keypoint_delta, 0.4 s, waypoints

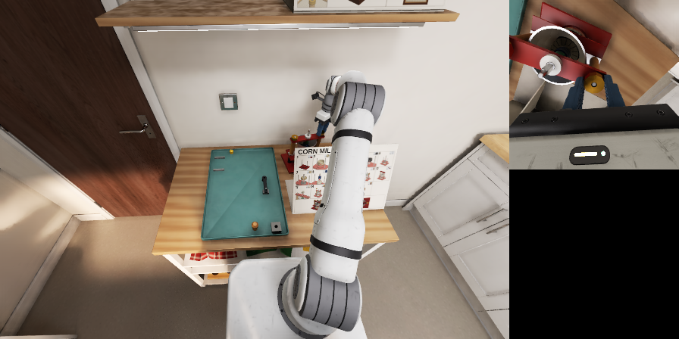R 322 579 731, 0 100 0, 76 0 66, 30. Base. Head -2 50. Camera 1638, 0 76 65, 100 0 0

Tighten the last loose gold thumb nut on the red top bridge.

R500500500518500536482500464 B500500500
